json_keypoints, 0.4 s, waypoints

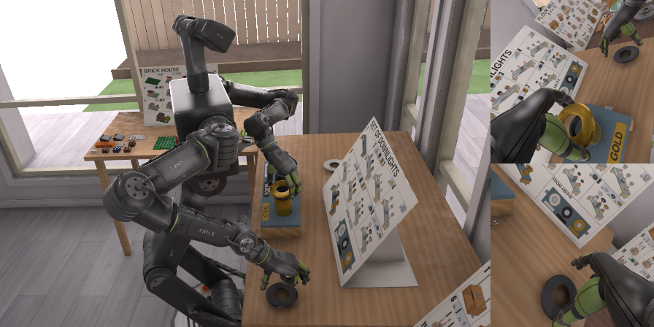R 144 -430 874, -1 0 -100, 100 -4 -1, 96, tips 15 -10 124, 24 104 125, 7 104 126, -10 40 66, -22 39 60. L 226 -142 977, 1 1 -100, -57 82 0, 82, tips 14 3 125, 24 -94 126, 6 -95 125, -10 -43 56, -22 -42 51. Base. Camera -52 -1200 1752, 13 84 -52, 98 -21 -8
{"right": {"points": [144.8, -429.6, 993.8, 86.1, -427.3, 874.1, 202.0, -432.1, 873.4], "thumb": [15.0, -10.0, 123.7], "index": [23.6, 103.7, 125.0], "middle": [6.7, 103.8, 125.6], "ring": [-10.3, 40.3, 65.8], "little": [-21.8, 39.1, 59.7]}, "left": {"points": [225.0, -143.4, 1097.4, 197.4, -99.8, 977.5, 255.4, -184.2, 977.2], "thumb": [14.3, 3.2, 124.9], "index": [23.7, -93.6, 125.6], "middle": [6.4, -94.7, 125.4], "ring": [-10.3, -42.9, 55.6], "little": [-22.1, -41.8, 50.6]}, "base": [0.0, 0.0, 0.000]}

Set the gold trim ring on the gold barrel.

{"right": {"points": [133.5, -437.1, 991.1, 74.6, -434.0, 871.6, 190.4, -440.9, 870.6], "thumb": [15.1, -9.7, 123.5], "index": [23.6, 103.9, 125.1], "middle": [6.7, 104.0, 125.6], "ring": [-10.3, 40.3, 65.9], "little": [-21.5, 39.1, 59.8]}, "left": {"points": [226.1, -143.2, 1097.3, 202.5, -105.9, 977.4, 252.3, -178.2, 977.3], "thumb": [15.0, -8.4, 126.6], "index": [22.9, -87.1, 125.7], "middle": [6.3, -89.3, 125.4], "ring": [-10.6, -42.4, 56.1], "little": [-21.7, -41.7, 50.6]}, "base": [-0.1, 0.1, 0.000]}
